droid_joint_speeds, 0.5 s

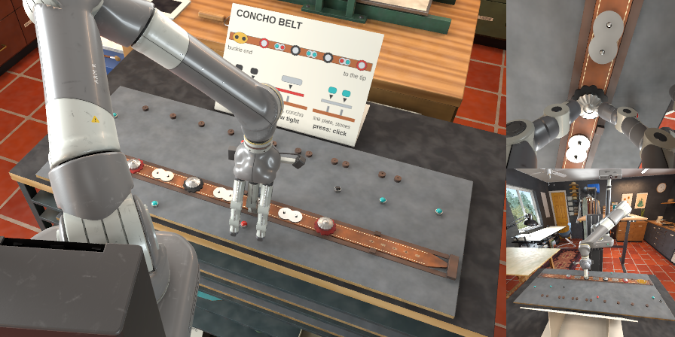R joints -26 56 -63 128 59 59 85, 423 -189 48, 0 0 -100, -99 14 0, 20, tips 0 -24 175, 30 101 174, 0 19 177, -30 101 173. Torso joints 829. Base. Camera -344 -231 958, 69 5 -73, 7 -100 1

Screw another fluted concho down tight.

[-0.16, 0.29, -0.22, 0.00, 0.08, 0.36, 1.56, 0.96, 0.000, 0.000, 0.000, 0.000, 0.000, 0.000, 0.000, 0.000, 0.000, 0.000, 0.000, 0.000, 0.000, 0.000, 0.000, 0.000]
